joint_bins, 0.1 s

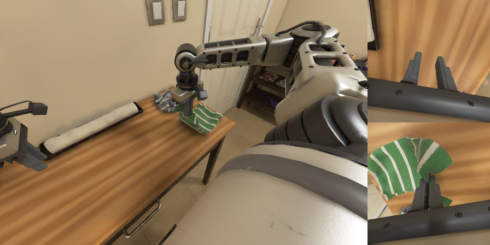R joints 107 73 -112 117 -91 86 -136, 373 -337 917, 0 -8 -100, 1 100 -8, 4. L joints 103 27 -109 86 -77 78 -38, 491 117 932, -1 0 -100, -100 7 1, 26. Torso joints 384. Base. Head -43 46. Camera 99 -55 1259, 51 -48 -72, -68 -73 0

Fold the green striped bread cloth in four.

127 134 129 123 130 126 119 13 128 128 128 128 128 128 128 61 128 128 128 128 128 128
